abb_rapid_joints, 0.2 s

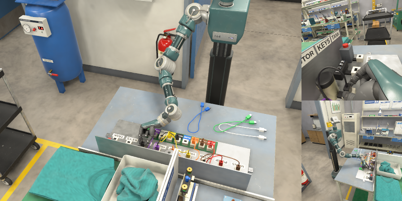R joints 44 22 -54 60 -15 -75 149, 724 -264 848, 73 -9 -68, -4 -100 8, 3, tips 20 33 124, 16 59 126, 6 45 63, -10 43 56, -22 42 51. Torso joints 750. Base. Camera 1566 137 2003, -68 -28 -68, -33 94 -5
MoveAbsJ [44.2,21.8,-53.9,59.7,-14.7,-75.0,149.5], vmax, fine, tool0;
g_MoveTo 3.5;
Set_thumb [19.6,33.3,123.8];
Set_index [16.4,58.9,126.3];
Set_middle [6.3,44.6,63.1];
Set_ring [-9.9,42.8,56.1];
Set_little [-22.1,42.0,51.0];
Set_torso [749.9];
Set_base [0.0,0.0,0.0];

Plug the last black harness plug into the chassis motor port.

MoveAbsJ [44.3,21.8,-53.8,59.7,-13.9,-75.5,148.3], vmax, fine, tool0;
g_MoveTo 0.0;
Set_thumb [20.1,70.1,105.3];
Set_index [24.0,19.2,103.7];
Set_middle [6.2,44.6,63.6];
Set_ring [-10.0,42.8,55.8];
Set_little [-21.7,42.1,51.1];
